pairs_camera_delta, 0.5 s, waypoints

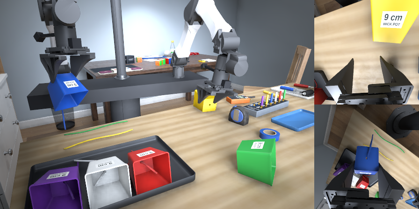R -289 -81 649, 3 97 24, 58 -21 79, 65. L 208 -16 882, -15 92 35, 92 -1 39, 75. Camera 364, -3 -94 -34

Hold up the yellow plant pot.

R: position x=-34 y=+35 z=-35 rotation rx=+0.5 ry=+17.2 rz=-0.1 grip=-4 | L: position x=+39 y=-2 z=+25 rotation rx=+2.8 ry=+11.0 rz=-4.0
